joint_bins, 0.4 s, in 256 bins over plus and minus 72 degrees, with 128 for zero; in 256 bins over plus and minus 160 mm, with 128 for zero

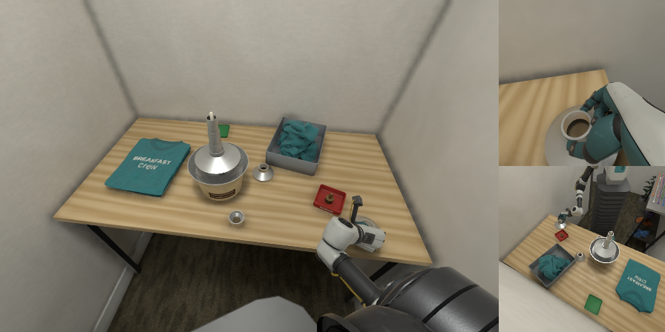R joints -20 28 91 -28 -86 168, 249 -565 50, 45 -54 -71, -77 -64 0, 28, tips 15 17 124, 15 76 125, 6 44 71, -10 40 63, -21 39 57. Torso joints 447. Base. Head -23 46. Camera 64 -37 751, 64 -27 -72, -39 -92 0

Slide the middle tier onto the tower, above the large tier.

125 133 138 133 120 126 33 128 130 127 128 126 127 128 128 126 128 128 125 128 128 126 128 128 128 128 128 128
